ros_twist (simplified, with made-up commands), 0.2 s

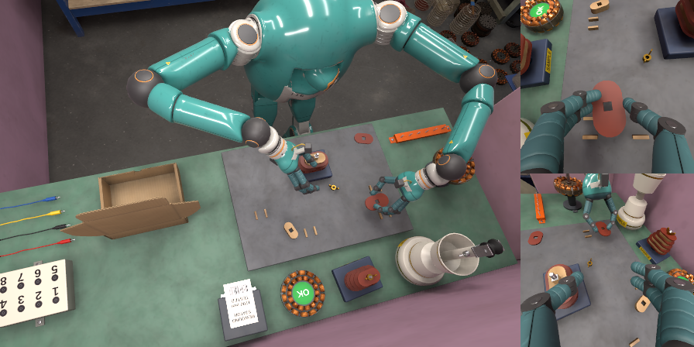R 485 -117 183, 40 66 -64, 91 -35 20, 67, tips 0 -43 146, 12 41 146, -12 42 147. L 579 98 79, 6 -58 -81, -99 6 -12, 35, tips 0 30 145, 12 -16 145, -12 -27 147. Base. Camera 742 -404 1062, -31 15 -94, 23 97 8

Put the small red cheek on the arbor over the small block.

right_twist: {linear: {x: 0.102, y: -0.065, z: -0.040}, angular: {x: 0.01, y: 0.01, z: -0.67}}
right_gripper: {position: 0.067}
right_thumb: {thumb_x: 0.000, thumb_y: 0.000, thumb_z: 0.000}
right_index: {index_x: 0.000, index_y: 0.000, index_z: 0.000}
right_middle: {middle_x: 0.000, middle_y: 0.000, middle_z: 0.000}
left_twist: {linear: {x: -0.140, y: -0.134, z: 0.085}, angular: {x: 0.01, y: -0.01, z: -0.12}}
left_gripper: {position: 0.021}
left_thumb: {thumb_x: 0.000, thumb_y: 0.000, thumb_z: 0.000}
left_index: {index_x: 0.000, index_y: 0.006, index_z: 0.002}
left_middle: {middle_x: 0.000, middle_y: 0.008, middle_z: 0.000}
cmd_vel: {linear: {x: 0.000, y: 0.000}, angular: {z: 0.00}}
